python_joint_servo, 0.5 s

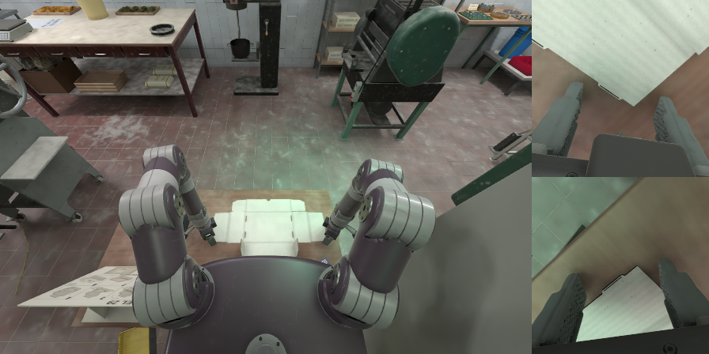R joints 21 41 64 72 1 6 -82, 324 -288 21, -6 3 -100, -86 50 7, 70. L joints 14 55 38 95 1 -4 -75, 320 255 22, -7 -2 -100, -86 -50 7, 70. Torso joints 888. Base. Head 0 54. Camera 17 0 914, 58 0 -81, 0 -100 0
right.servo_j([0.363, 0.722, 1.121, 1.255, 0.024, 0.110, -1.428])
right.gripper.move(0.070)
left.servo_j([0.252, 0.961, 0.662, 1.661, 0.017, -0.072, -1.312])
left.gripper.move(0.070)
torso.move(0.888)
base.move(0.000, 0.000, 0.000)
head.move(0.001, 0.949)

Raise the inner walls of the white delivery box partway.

right.servo_j([0.319, 0.766, 1.113, 1.236, -0.030, 0.095, -1.330])
left.servo_j([0.208, 0.993, 0.671, 1.628, 0.000, -0.081, -1.253])
head.move(-0.002, 0.949)
